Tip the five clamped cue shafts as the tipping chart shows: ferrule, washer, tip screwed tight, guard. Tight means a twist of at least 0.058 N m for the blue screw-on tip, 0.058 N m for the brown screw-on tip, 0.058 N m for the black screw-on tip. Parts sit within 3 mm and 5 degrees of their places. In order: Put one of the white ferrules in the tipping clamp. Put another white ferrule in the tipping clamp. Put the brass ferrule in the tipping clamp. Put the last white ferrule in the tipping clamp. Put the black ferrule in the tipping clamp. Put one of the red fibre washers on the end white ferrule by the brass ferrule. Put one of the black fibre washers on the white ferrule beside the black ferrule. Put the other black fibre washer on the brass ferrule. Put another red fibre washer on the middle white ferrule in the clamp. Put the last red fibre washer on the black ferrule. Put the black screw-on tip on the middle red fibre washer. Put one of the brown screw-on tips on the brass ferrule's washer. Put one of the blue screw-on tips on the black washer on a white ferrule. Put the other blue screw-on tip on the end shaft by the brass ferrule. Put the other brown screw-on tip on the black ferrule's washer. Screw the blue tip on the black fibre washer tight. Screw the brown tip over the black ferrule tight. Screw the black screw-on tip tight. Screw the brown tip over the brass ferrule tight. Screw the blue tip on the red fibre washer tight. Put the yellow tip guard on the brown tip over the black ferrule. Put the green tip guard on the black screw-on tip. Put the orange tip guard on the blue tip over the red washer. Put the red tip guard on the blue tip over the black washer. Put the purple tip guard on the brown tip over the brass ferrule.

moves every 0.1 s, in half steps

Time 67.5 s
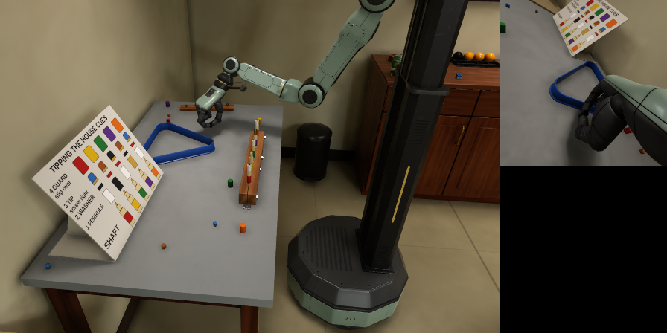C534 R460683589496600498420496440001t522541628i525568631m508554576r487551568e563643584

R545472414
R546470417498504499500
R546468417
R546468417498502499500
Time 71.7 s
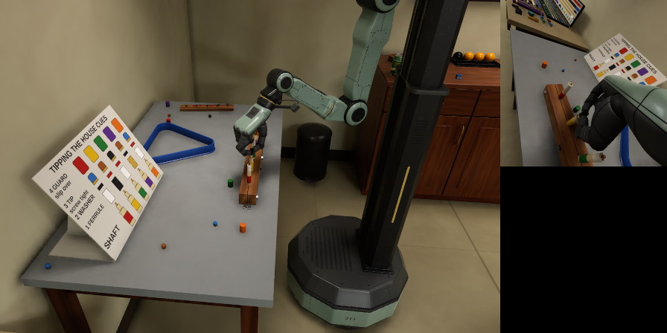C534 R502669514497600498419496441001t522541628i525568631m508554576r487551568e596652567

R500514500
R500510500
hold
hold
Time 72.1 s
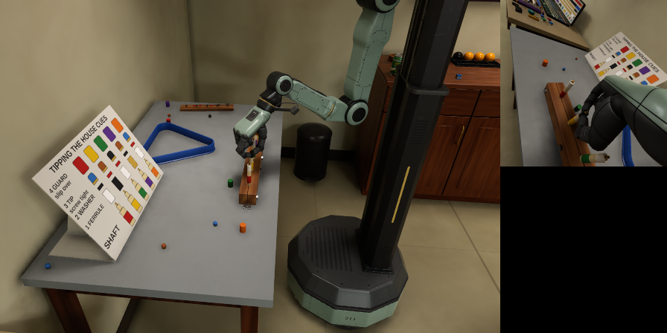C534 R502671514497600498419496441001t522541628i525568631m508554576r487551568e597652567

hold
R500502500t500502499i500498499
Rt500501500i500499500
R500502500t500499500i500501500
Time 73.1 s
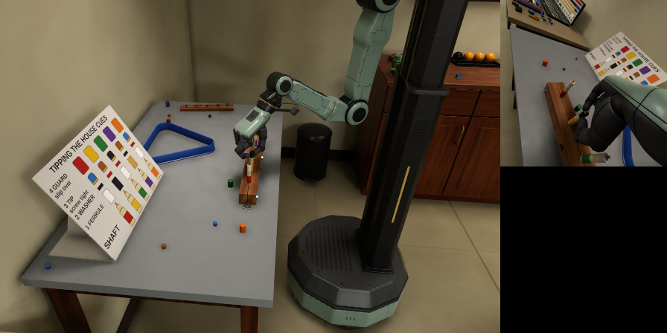C534 R502672514497600498419496441010t522535629i524575631m508553578r487551569e597652567

R497468508t500500499m500500507r500499506
R486460522501504498500t500502500m500500507r500499506
R474458543501510498500m500499506r500499505
R462474566500516500500r500499504
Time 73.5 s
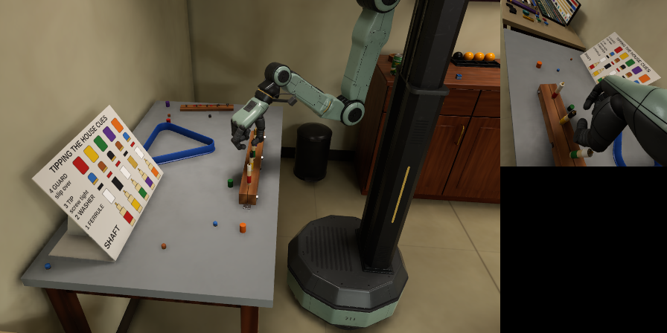C534 R499664520497600498417497444012t522534629i524578631m508553587r487549578e592651566

R453494582500520500500i500499500m500500502
R451510588502524501500
R451520588502526501500
R455526589503526500500
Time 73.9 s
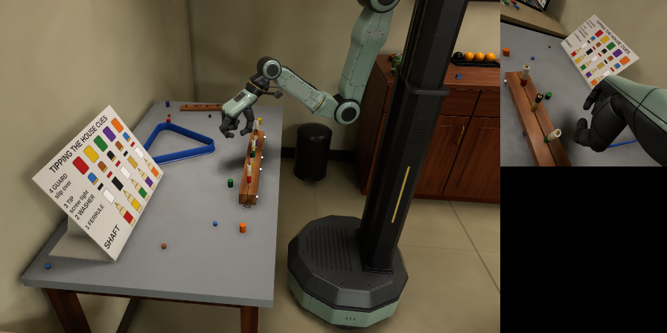C534 R488665538497600498409496459011t522535629i524577631m508553589r487548579e589651568

R459526591503528500500
R462526593502530501500
R466524594502530501500
R471524595502530501500
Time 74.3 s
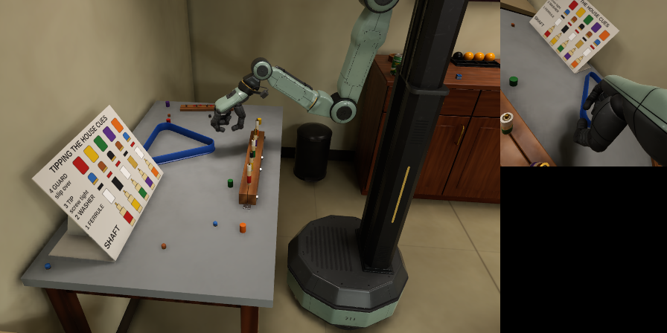C534 R480671559497600499402497480011t522535629i524577631m508553589r487548579e587651570

R475522596502530501500
R479522596502530501500
R483522599503530502500
R484520600503532502500
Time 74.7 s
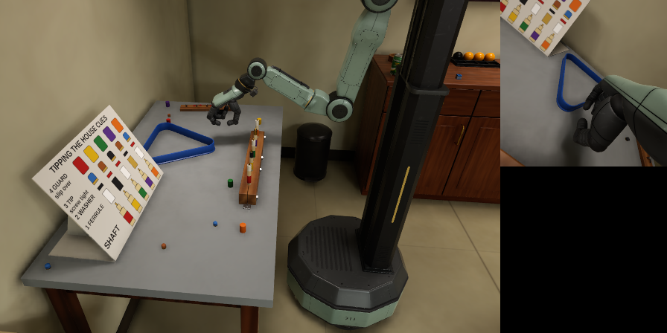C534 R475675580497600499400497502011t522535629i524577631m508553589r487548579e586651573

R487518599503532500500
R487518599503532500500
R485516598502530501500
R485514598502530501500
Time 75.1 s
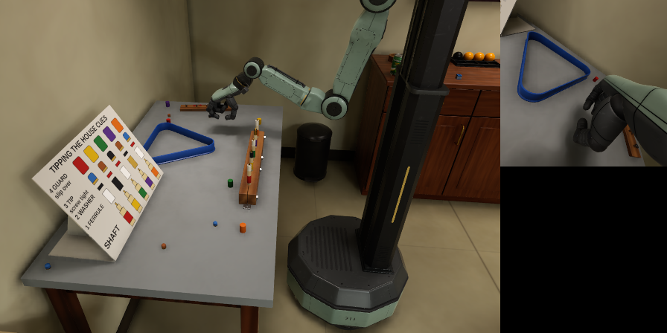C534 R472679599497600500403497523011t522535629i524577631m508553589r487548579e582650576

R484512600503530500500
R483512599503530500500
R478510598502530501500
R475508598503528502500
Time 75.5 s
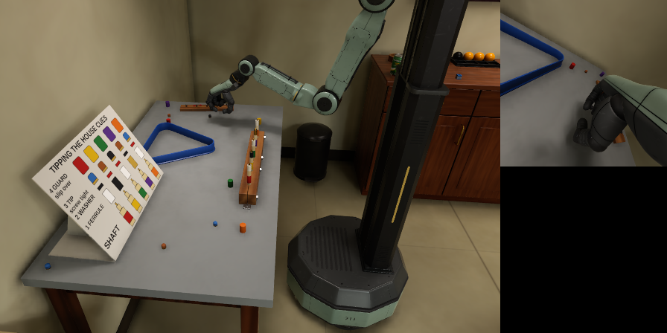C534 R468682624497600500412497547011t522535629i524577631m508553589r487548579e575647582

R475504598503526500500
R471502598503526500500
R468500598502526501500
R467502597502524501500
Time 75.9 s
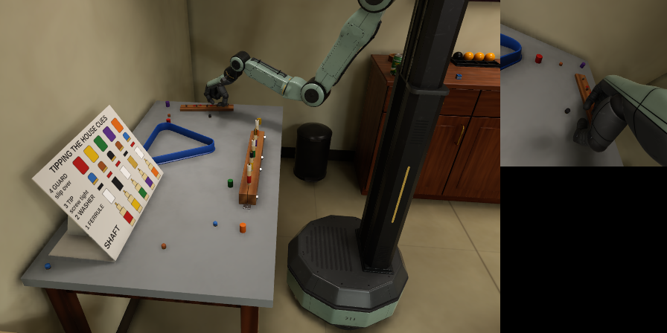C534 R462683643498600501421498561011t522535629i524577631m508553589r487548579e564642590

R467504592504522501500
R471508580504518501500
R477514562502514501500
R485516538
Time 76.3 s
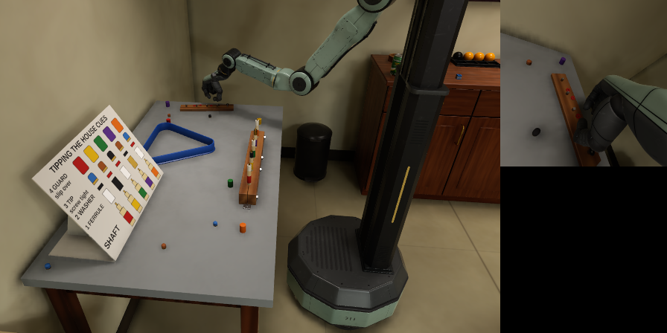C534 R456684662498600502431497572011t522535629i524577631m508553589r487548579e554635599

R492518521
R496514509
R496508502
hold
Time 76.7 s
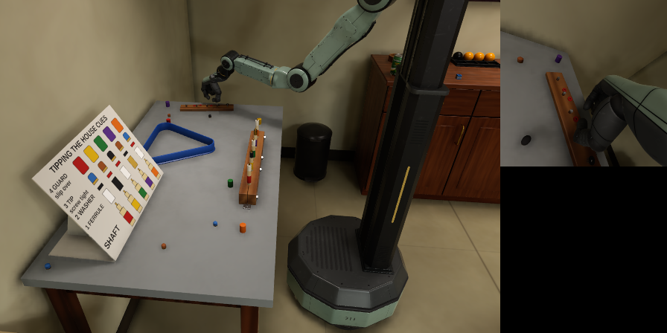C534 R454687667498600502432497574011t522535629i524577631m508553589r487548579e552633601

hold
hold
hold
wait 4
R500518497
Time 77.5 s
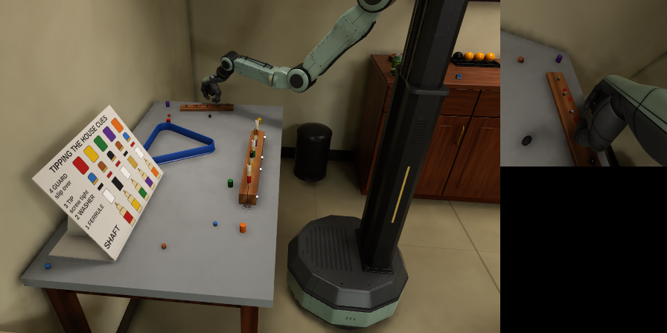C534 R454688667498600503432497574011t522535629i524577631m508553589r487548579e552633601

R499536494
R500532497
R500518500
R500508500
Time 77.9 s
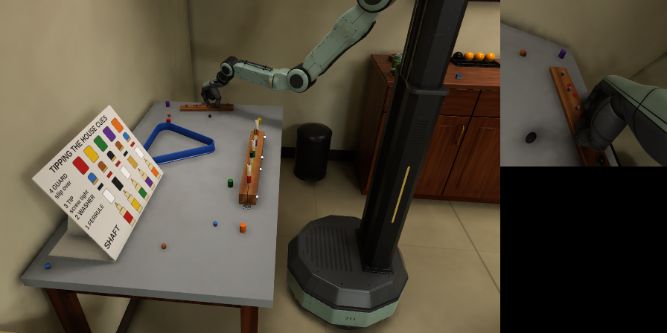C534 R454694666498600503432497574011t522535629i524577631m508553589r487548579e552633601

R500504500
hold
hold
Rt500502500i500498500
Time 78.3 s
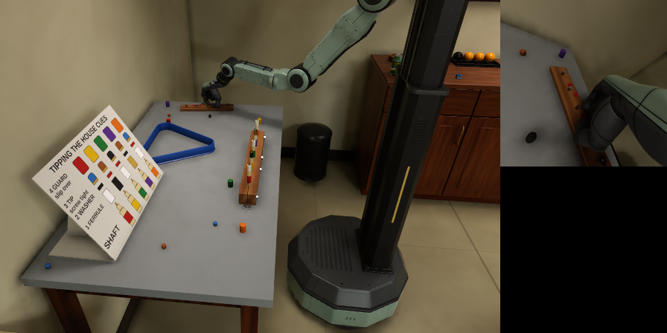C534 R454694666498600503432496574011t522535629i524577631m508553589r487548579e552633601

Rt500505500i500495500
hold
R501500498i500495500
Ri500495500
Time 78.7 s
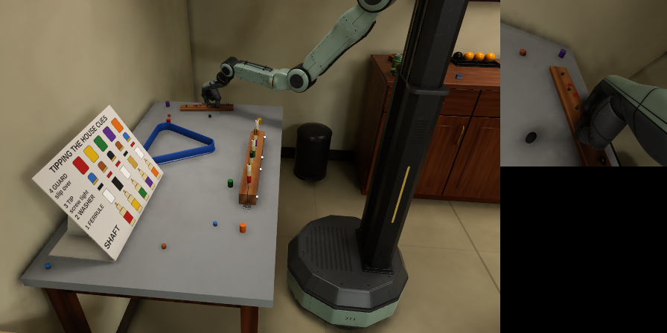C534 R454694666498600503432497574004t522539629i524573631m508553589r487548579e552633601

Rt500501500i501495500
Rt500502500i501495500
Rt500503500i501495500
Rt500504500i500495500
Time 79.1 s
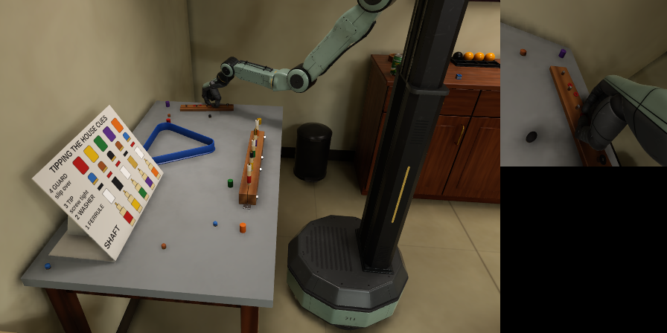C534 R454694666498600503432497574000t522541629i525567631m508553589r487548579e553633601

Rt500504500i500495500
R500502500t500502499i500498499
Rt501504497i501496497m500500497r500500497
Rm500500496r500500496
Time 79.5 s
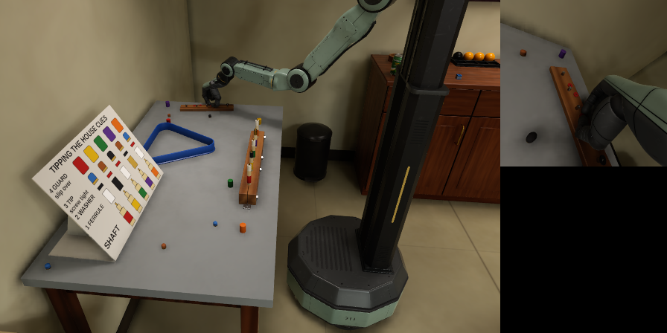C534 R454694666498600503432496574000t522541629i525566631m508553589r487548579e552633601

Rt501506497i501495497
Ri501495498m500500496r500500497
Rm500500496r500500497
hold
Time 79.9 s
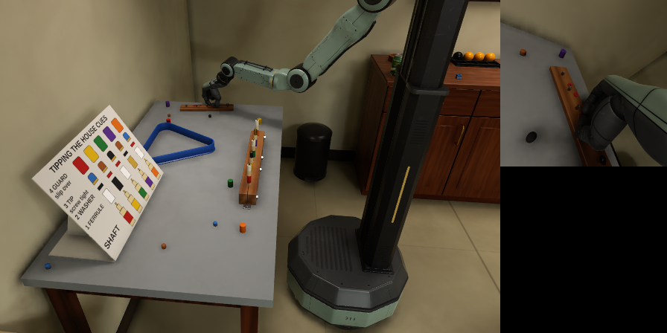C534 R454694666498600503432497574000t522541629i525566631m508553583r487549574e552633601

R500498500m500500496r500501497
R500492497
R501486496
R504482491m500501498r500501498
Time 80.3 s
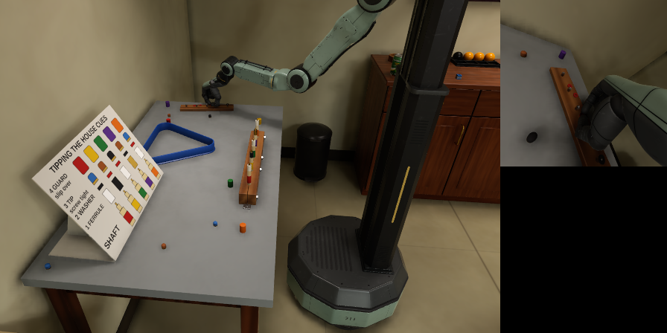C534 R454692666498600503432497574000t522542629i525566632m508553579r487549571e553634600

R507480488
R512478479500496500500
R518476471500490500500
R526474454500482500500
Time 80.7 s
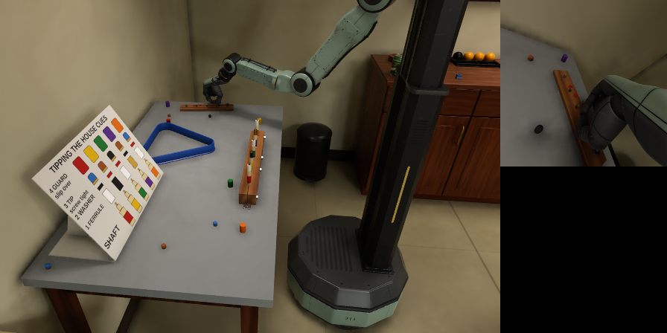C534 R457688661497600503430496571000t522542629i525566632m508554578r487550570e557637597

R534474440500474500500
R542476429498470499500
R545478421498466499500
R546478420498464499500
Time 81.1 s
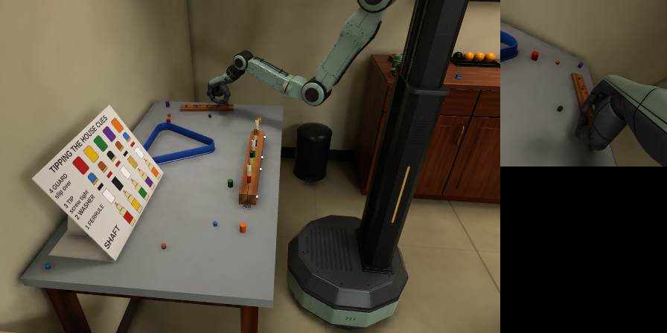C534 R465682646496600503416496554000t522542629i525566632m508554578r487550570e568644590

R546480420498466499500
R544480419498466499500
R546482417498464499500
R547482418497464498500
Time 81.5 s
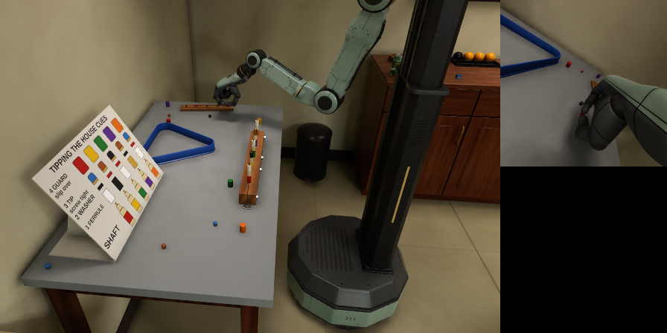C534 R476677628496600502405495530000t522542629i525566632m508554578r487550570e580649583

R546482420497466498500
R546480420498466499500
R546480417498464499500
R546480417497464498500
